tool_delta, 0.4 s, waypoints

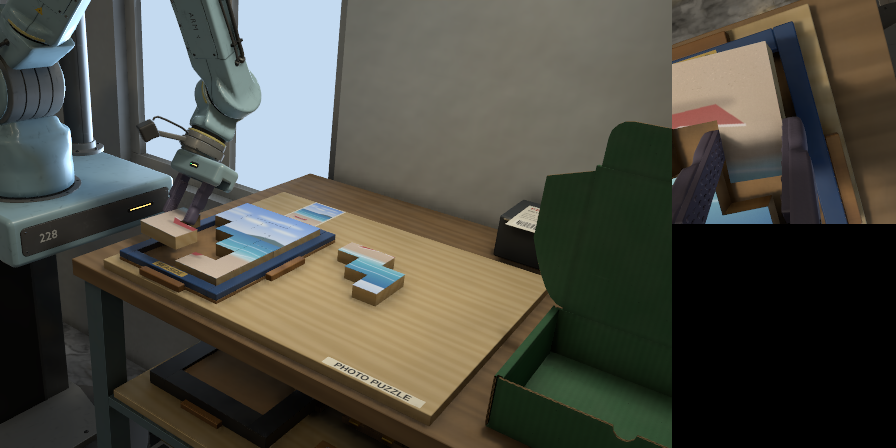R -218 375 924, -36 83 -43, -77 0 64, 38. Base. Camera 456, 3 38 92, 100 -8 0

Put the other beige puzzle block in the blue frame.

R499504511504500494491 B500500500
